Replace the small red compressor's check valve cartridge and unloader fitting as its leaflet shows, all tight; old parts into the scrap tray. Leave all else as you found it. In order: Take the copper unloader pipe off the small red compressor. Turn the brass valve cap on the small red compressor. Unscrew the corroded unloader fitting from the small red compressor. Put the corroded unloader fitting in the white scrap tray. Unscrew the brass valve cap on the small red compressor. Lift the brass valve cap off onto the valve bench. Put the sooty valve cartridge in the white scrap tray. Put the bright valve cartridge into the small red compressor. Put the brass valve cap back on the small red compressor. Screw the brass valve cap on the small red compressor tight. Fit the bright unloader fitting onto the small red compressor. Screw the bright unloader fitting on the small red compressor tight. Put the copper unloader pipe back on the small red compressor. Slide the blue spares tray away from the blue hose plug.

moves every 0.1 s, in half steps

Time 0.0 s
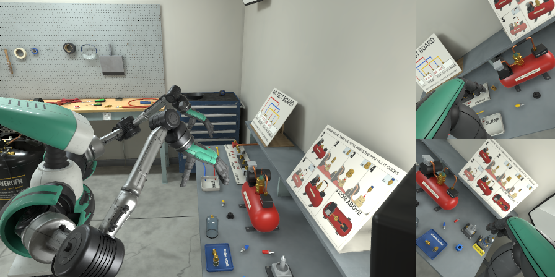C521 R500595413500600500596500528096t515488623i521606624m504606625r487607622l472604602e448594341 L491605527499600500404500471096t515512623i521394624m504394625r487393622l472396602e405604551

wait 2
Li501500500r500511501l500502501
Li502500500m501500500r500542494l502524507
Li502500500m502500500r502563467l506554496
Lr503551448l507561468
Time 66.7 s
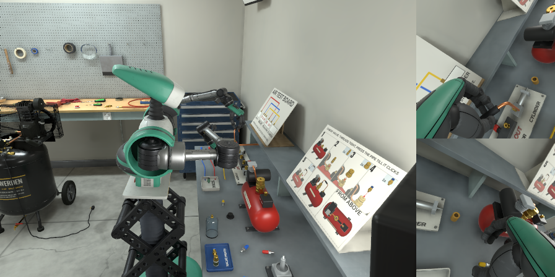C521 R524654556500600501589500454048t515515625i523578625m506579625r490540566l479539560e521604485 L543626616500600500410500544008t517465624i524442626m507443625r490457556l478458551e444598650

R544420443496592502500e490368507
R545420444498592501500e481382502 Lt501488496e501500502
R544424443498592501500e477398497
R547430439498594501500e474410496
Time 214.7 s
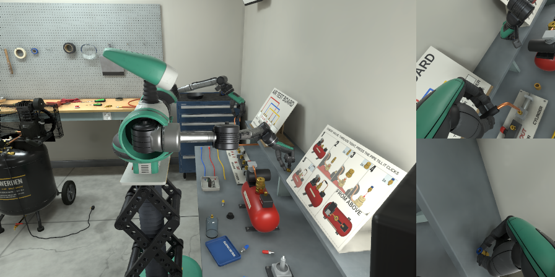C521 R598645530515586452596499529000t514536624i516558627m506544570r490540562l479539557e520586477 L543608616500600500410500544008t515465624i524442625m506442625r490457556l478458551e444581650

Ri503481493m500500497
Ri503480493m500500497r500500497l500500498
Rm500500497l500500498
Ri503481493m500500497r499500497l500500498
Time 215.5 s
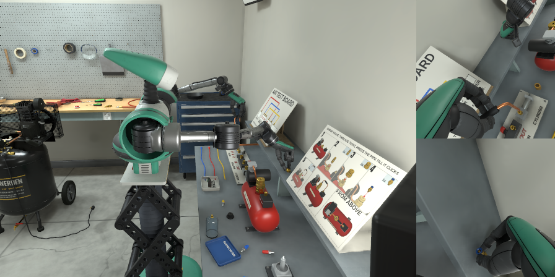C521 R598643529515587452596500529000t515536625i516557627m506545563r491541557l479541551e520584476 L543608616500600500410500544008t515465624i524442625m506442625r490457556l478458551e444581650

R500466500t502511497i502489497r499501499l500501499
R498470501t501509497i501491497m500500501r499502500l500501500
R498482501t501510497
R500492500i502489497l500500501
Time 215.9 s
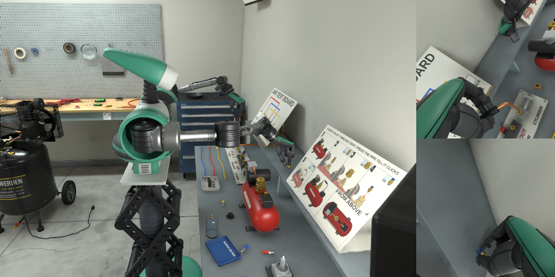C521 R597639530515587452596500529001t516535625i516557627m506545564r490543557l478541551e520582475 L543608616500600500410500544008t515465624i524442625m506442625r490457556l478458551e444581650

Ri502490497m500500501r500500501
hold
hold
R498508501
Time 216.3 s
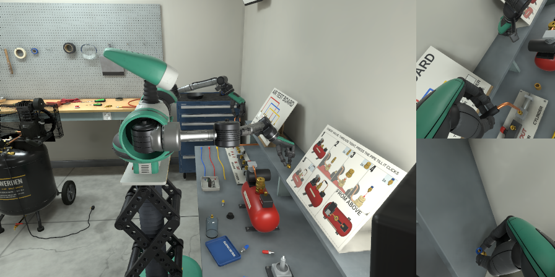C521 R598639529515587452596500529001t516535625i516557627m506545565r490542558l478541552e520582476 L543608616500600500410500544008t515465624i524442625m506442625r490457556l478458551e444581650

R497518499
R497526499
R499528498
R500524500
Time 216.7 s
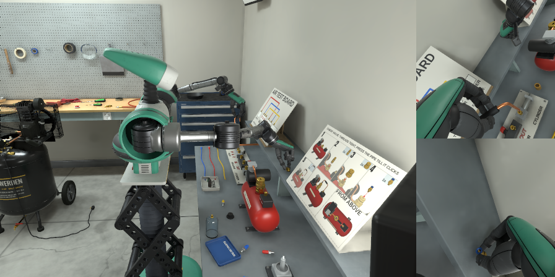C521 R597644529515586452596500529001t516535625i516557627m506545565r490542558l478541552e520584476 L543608616500600500410500544008t515465624i524442625m506442625r490457556l478458551e444581650

R500514500t501508498i501492498
R500506500t500503499i500497499
Rt500499500i500501500
Rt500499500
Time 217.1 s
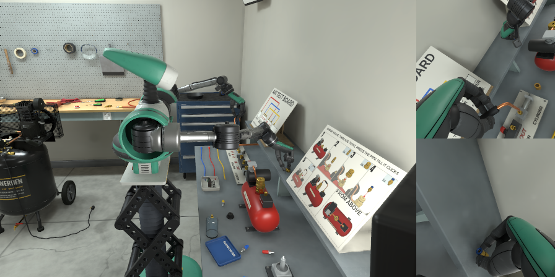C521 R597645529515586452596500529003t515534625i516559627m506545565r490542558l478541552e520585476 L543608616500600500410500544008t515465624i524442625m506442625r490457556l478458551e444581650

Rt500498500i500502500
R500500500t500498500i500503500
Rt500495499i499507499m500500501r500499501l500499501
Rt500492499i499511498m500498504r500500502l501499504
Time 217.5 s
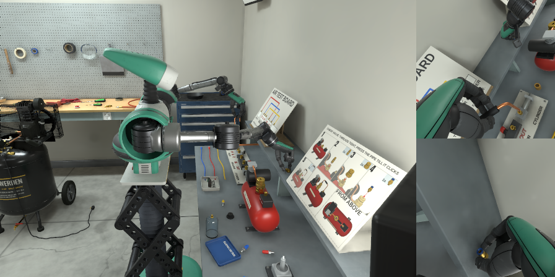C521 R597645529515586452596500529009t515530625i516563626m506545565r490542558l478541553e520585476 L543608616500600500410500544008t515465624i524442625m506442625r490457556l478458551e444581650

Rt500496499m500499503r500497504l500499503
Ri500503500m500500502r500497504
Rt500501500i500498500m500499504r500498504l500500502
R500502500
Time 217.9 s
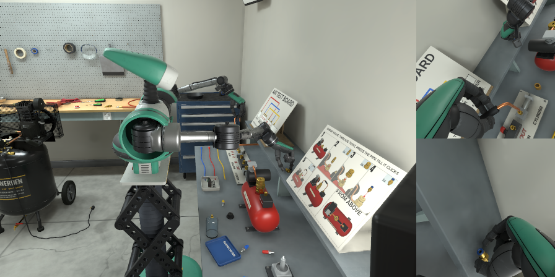C521 R598645529515587452596500529013t515527624i515568625m506543570r490539563l478540556e520585476 L543608616500600500410500544008t515465624i524442625m506442625r490457556l478458551e444581650

R500504500m500499504r500500502
R499506498r500500502l500500502
R499508498t500504499i500497499m500501502r500501502l501499502
Rt501509498i501492498m500501499r500501499l501499500
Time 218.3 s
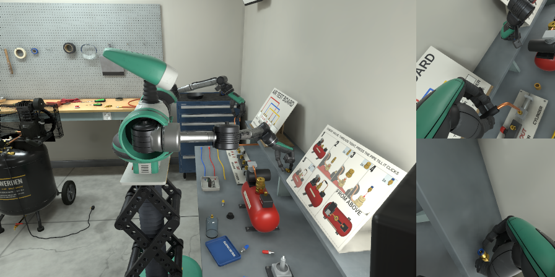C521 R598646530515586452596499529011t514528624i515567625m506543573r490540566l478539558e520586476 L543608616500600500410500544008t515465624i524442625m506442625r490457556l478458551e444581650

Rt502514497i502487497m500500497r500500497l501501498
Rt502512497r500500497l501500497
Rt501508498i501491498m500500497r500500497l501501498
Rt500499500i500499500m500500497r500500497l500500498
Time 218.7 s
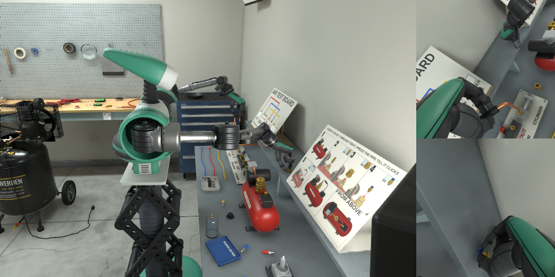C521 R598646530515586452596499529000t515536622i516560624m507543569r490540562l479540555e520586476 L543608616500600500410500544008t515465624i524442625m506442625r490457556l478458551e444581650

Rt501502499i501496499m500500497l500500498
Rt501507498i501492498m500500497r500500497l500500498
Rm500500497r500501497l500501498
Rt501508498i502491498m500501498l500501498
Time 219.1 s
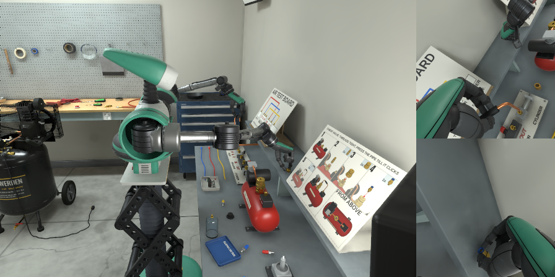C521 R598646530515586452596499529000t515537622i516560624m507543565r490540558l478541553e520586476 L543608616500600500410500544008t515465624i524442625m506442625r490457556l478458551e444581650

Rt501508498i502490497m500501498r500501498l500501498
Rt501509498r500501499
Rm500501499r500501499
R499504498i502489497m500501499r500501499
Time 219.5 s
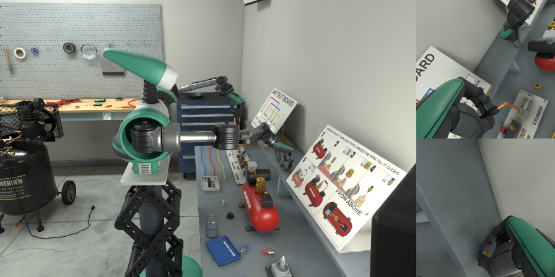C521 R598646530516586452596499529000t515537623i516560624m507544563r490541557l478542551e520586476 L543608616500600500410500544008t515465624i524442625m506442625r490457556l478458551e444581650

Rt501509497m500501499r500501499 Lt500488496m500505498
Rt501510497r499501499
hold
Ri501488496r500501499
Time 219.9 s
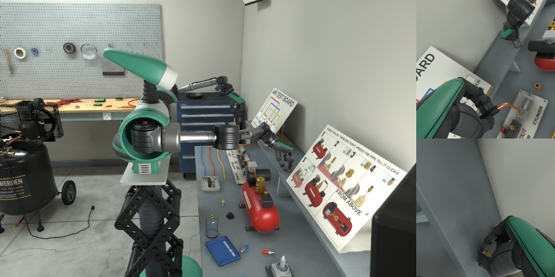C521 R598645530515586452596499529000t515537623i516560625m507545563r490542556l478542551e520586476 L543608616500600500410500544008t515465623i524442625m506442625r490457556l478458551e444581650

hold
R499504498
R499500498
R499498498
R499490498
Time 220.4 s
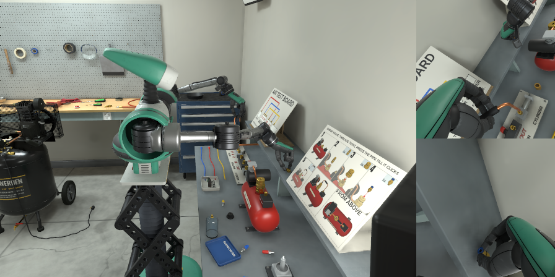C521 R598645530515586452596500529000t515537623i516559624m507545562r490543556l478542551e520586476 L543608616500600500410500544008t515465623i524442625m506442625r490457556l478458551e444581650

R499480498t500507498i501493498
R500472500t500503499i500497499r499500500
R500468500m500500501r500500501
R500474500m500500502r500500502l501500501
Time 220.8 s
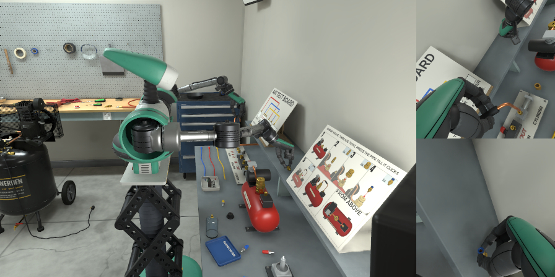C521 R598641529515587452596500529001t515536624i516560625m507545563r490543556l478542551e520583476 L543608616500600500410500544008t515465623i524442625m506442625r490457556l478458551e444581650

R499482498t501504499i501495499
R499490498
hold
R500498500
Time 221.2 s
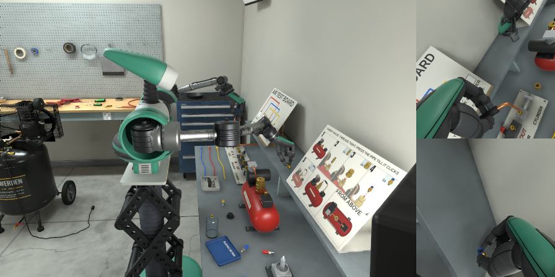C521 R597638529515587452596500529002t515536624i516559625m507545564r490543557l479542552e520582475 L543608616500600500410500544008t515465623i524442625m506442625r490457556l478458551e444581650

hold
hold
R489496494500502500500
R478494486501504502500
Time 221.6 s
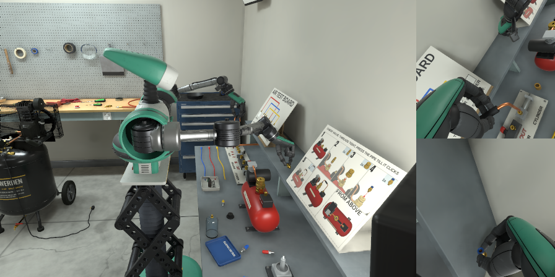C521 R597638529515587452596500529002t515536624i516559625m507545564r490543557l479542552e520582475 L543608616500600500410500544008t515465623i524442625m506442625r490457556l478458551e444581650

R462490474504514500500 Lt502488496m499506498
R448488467509528500500
R437484458518546501500t501506498m500500501
R433484454527560501500t501508498i501493498m499500500
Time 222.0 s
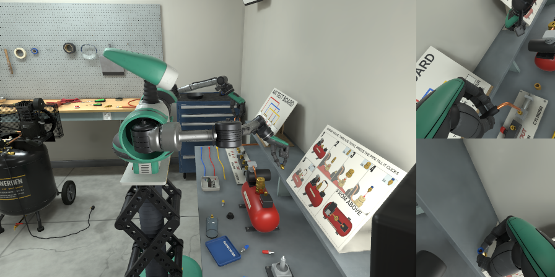C521 R587636523507590456599498511001t515536624i516559625m507545564r490543557l479542552e520579466 L543608616500600500410500544008t515465624i524442625m506442625r490457556l478458551e444581650

R432484452539568498500t501509497i501492497m500500499r500500499
R435488453548570494500t501510497i501490497l500500499
R439488453555568486500t501511496i501489496e484524406
R443490456560562477500t501512496i502488496m500500499
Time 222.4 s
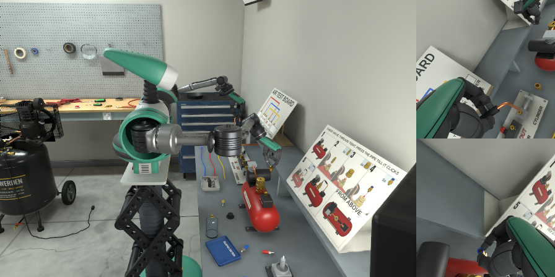C521 R574634515498599487594497465000t515537623i516559625m507545564r490543557l478542551e519581451 L543608616500600500410500544008t515465624i524442625m506442625r490457556l478458551e444581650

R444492459562558467500r499501499
R446494463563554460500
R445498466560550453500
R444502468554548449500
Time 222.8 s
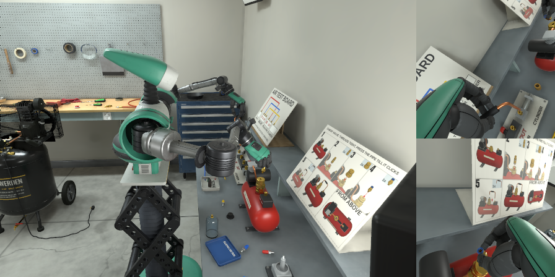C521 R564633508528593525573497432000t515537623i516558625m507545563r490543556l478542551e512588431 L543608616500600500410500544008t515465624i524442625m506442625r490457556l478458551e444582650

R443506471544542451500e470528459
R446508474535536456500e485508481
R455510479524528465500e498492495
R463516482513520476500e505490506
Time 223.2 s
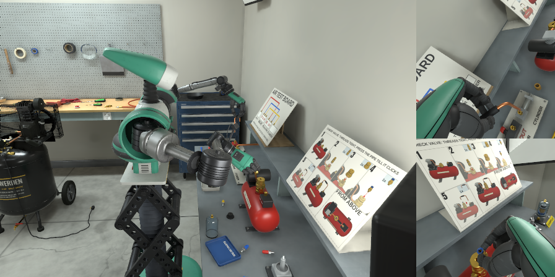C521 R554634503564569535551497414000t514537623i516558625m507545563r489543556l478542551e508590426 L543608616500600500410500544008t515465624i524442625m506442625r490457556l478458551e444581650

R476512487506510489500e504488505
R488510492500504496500t502508498i501493498e504490505
R496506495t502506498i501494498e503494503
Rt502504499i500496499m500500501
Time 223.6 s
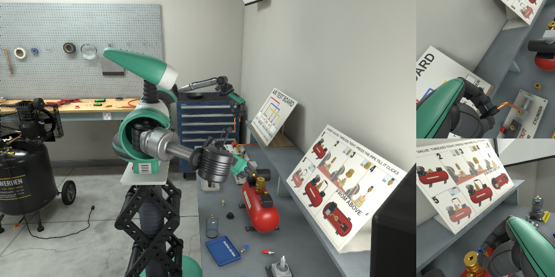C521 R552635501567566534548496413000t515536624i516559625m507545563r489543556l478542551e509589427 L543608616500600500410500544008t515465624i524442625m506442625r490457556l478458551e444581650

Rr500499501l500500501
Rm500500502
Rt501505499i501495498
R503500501502500499500
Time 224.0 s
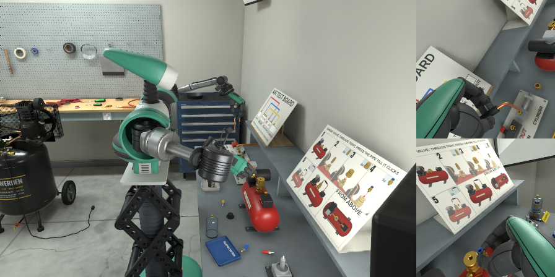C521 R552635501567566534548496413001t515536624i516559625m507545565r490542557l478542552e509589427 L543608616500600500410500544008t515465624i524442625m506442625r490457556l478458551e444581650

R508502503502500495500e503494503
R516506506504500489500e508492512
R522508510504500485500e514482522
R524510513506500484500e521466532
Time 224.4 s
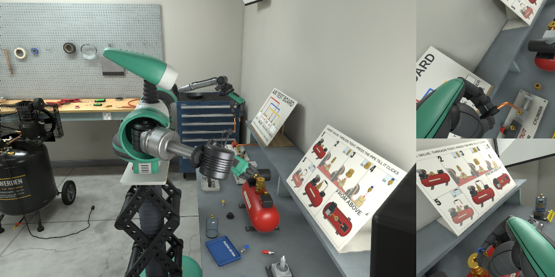C521 R555636503571561535548495412001t515536624i516559625m507545565r490542557l478542552e510587429 L543608616500600500410500544008t515465624i524442625m506442625r490457556l478458551e444581650

R525510513506500484500e524452538
R522510510505500487500t500507498i500494499r500500501e520460539
R519508507502500490500t501508497i501493498e513478529
R512508503t500506498i501494498m500500499r500501499e507490516
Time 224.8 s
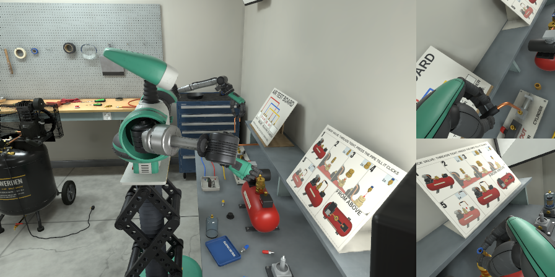C521 R560638505577552538548493412000t515537624i516559625m507545565r490542558l478542552e514580436 L543608616500600500410500544008t515465624i524442625m506442625r490457556l478458551e444581650

R505510502t501505499r500500499e505496511
R503512501e504498509
R500512500i501495499m500500501r500500501e503500507
R500510500t501506498r500500501e503496507
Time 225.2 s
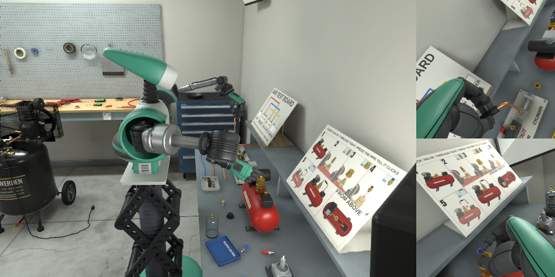C521 R561640505577552538548493412001t515536624i516559625m507545564r490542557l478542552e515579438 L543608616500600500410500544008t515465624i524442625m506442625r490457556l478458551e444581650

R500508500
R500504500
hold
hold
Rt500506498i501493498 Lt500488496m500506497
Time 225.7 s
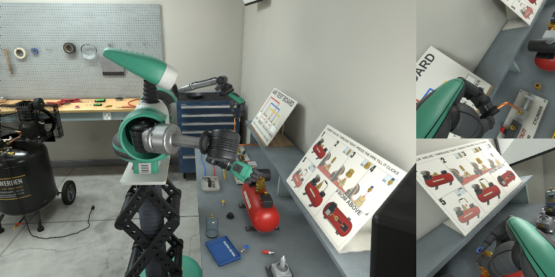C521 R561641505577552538548493412001t516536624i516559625m507545565r490542558l478542552e515579439 L543608616500600500410500544008t515465624i524442625m506442625r490457556l478458551e444581650

Rt500508497i501492497m500500499r500500499
Rt500507498i501493498
Rt500502500i500498500
Rt500499500i500501500m500500501r500500501
Rt500498500i500502500m500500501
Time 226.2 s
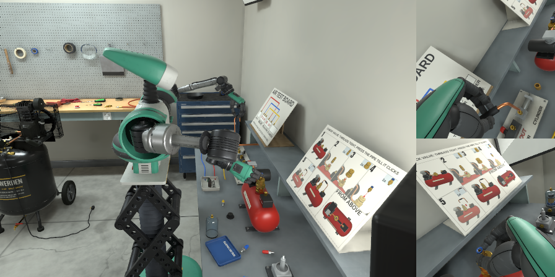C521 R561641505577552537548493412003t516535624i516560625m507545565r490542558l478542552e515579439 L543608616500600500410500544008t515465624i524442625m506442625r490457556l478458551e444581650

Rt500498500i500502500
Rt500497500i500503500
Rt500494500i500506500m500500501r500500501l500499501
Rt499492500i499506500m500501503r500498503l501498504
Ri499505500m500499506r500498504l500500503
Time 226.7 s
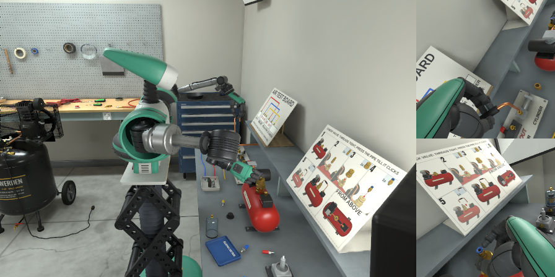C521 R561642505577552537548493412011t516529624i516566625m507545566r490542559l478540554e515579439 L543608616500600500410500544008t515465624i524442625m506442625r490457556l478458551e444581650

Rm499499507r500500502l500500503
Rm499498504r500500502l500500503
Rm500500503r500500502l500500502
Rm500500502
Rr500500502l501500501
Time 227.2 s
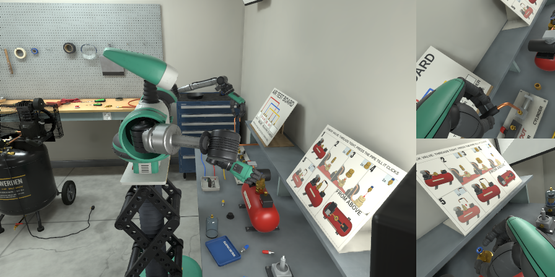C521 R561641505577552537548493412015t515526624i515568625m506543574r490541563l478541558e515579439 L543608616500600500410500544008t515465624i524442625m506442625r490457556l478458551e444581650

Rr500500502
R500492500r500500502
R500482500502500504500l500499501
R502470499500500511500
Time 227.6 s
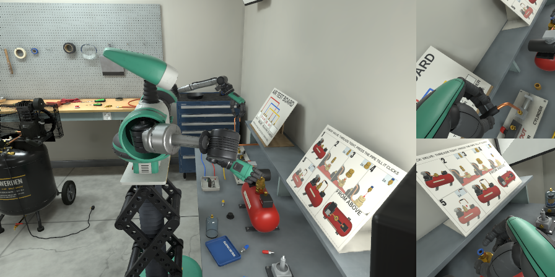C521 R561638505575554538548495412015t515526624i515568625m506543574r490541566l478539559e514577437 L543608616500600500410500544008t515465624i524442625m506442625r490457556l478458551e444581650

R502466499498500521500
R502470499497500523500
R502476499498500521500
R500486500
